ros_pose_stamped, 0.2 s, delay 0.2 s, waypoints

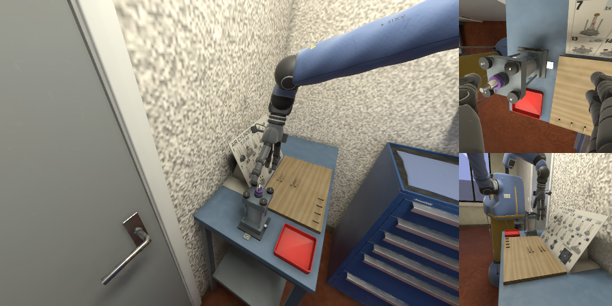R 646 -16 216, -31 12 -94, 88 -34 -33, 152, tips 0 -92 176, 15 91 178, -15 91 178. Base. Camera 145 14 619, 81 17 -56, 20 -98 0
pose: {position: {x: 0.6459, y: -0.0160, z: 0.2158}, orientation: {x: -0.812, y: -0.559, z: 0.095, w: 0.138}}
gripper: {position: 0.1523}
thumb: {thumb_x: 0.0000, thumb_y: -0.0924, thumb_z: 0.1764}
index: {index_x: 0.0152, index_y: 0.0909, index_z: 0.1779}
middle: {middle_x: -0.0152, middle_y: 0.0906, middle_z: 0.1780}
base: {forward: 0.0000, left: 0.0000, turn_left: 0.000}

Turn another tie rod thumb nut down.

pose: {position: {x: 0.6048, y: -0.0667, z: 0.2070}, orientation: {x: -0.812, y: -0.558, z: 0.096, w: 0.141}}
thumb: {thumb_x: 0.0000, thumb_y: -0.0926, thumb_z: 0.1761}
index: {index_x: 0.0152, index_y: 0.0910, index_z: 0.1776}
middle: {middle_x: -0.0152, middle_y: 0.0908, middle_z: 0.1776}
base: {forward: 0.0002, left: -0.0002, turn_left: -0.001}
